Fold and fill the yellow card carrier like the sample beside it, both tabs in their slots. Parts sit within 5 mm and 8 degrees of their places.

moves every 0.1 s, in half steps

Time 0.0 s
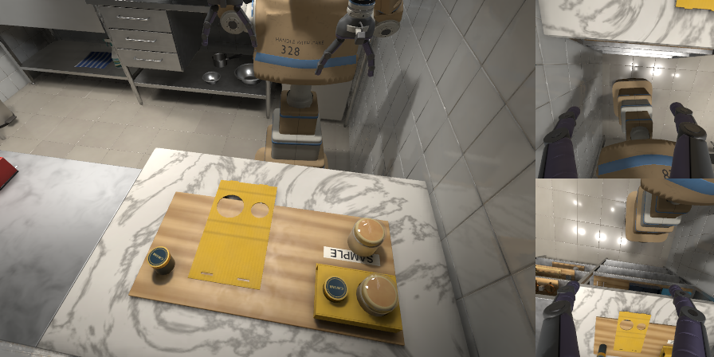C551 R471593455500600500600500496126t500426646i500574647e456534508 L554603432500600500400500504126t500575646i500426647e581546486

R503498503 L503498503
hold
Le513494502
Le520488506
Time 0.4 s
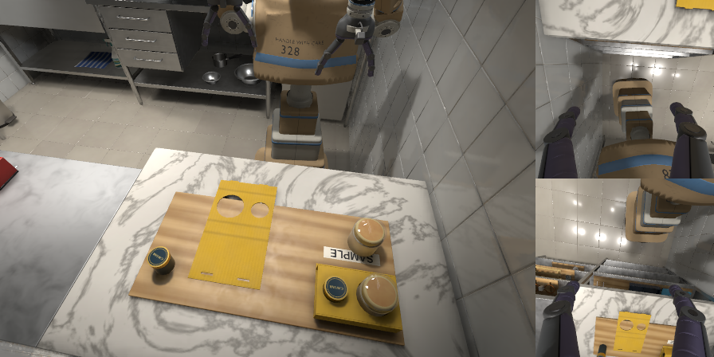C551 R471593455500600500600500496126t500426646i500574647e456534508 L554603432500600500400500504126t500575646i500426647e582546486

hold
Le510494502
hold
hold
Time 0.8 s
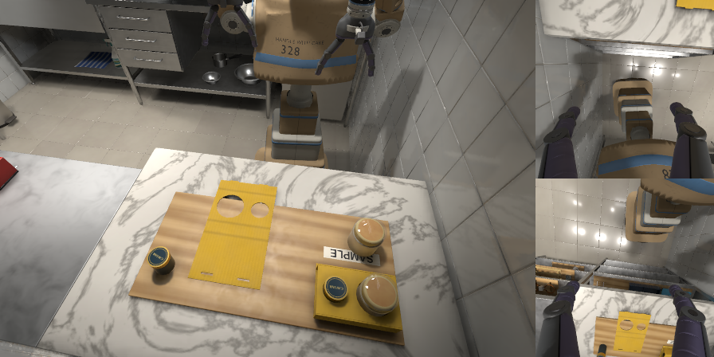C551 R471593455500600500600500496126t500426646i500574647e456534508 L554603432500600500400500504126t500575646i500426647e584544488

hold
B501500500
B506499498
B513497496
B520495494
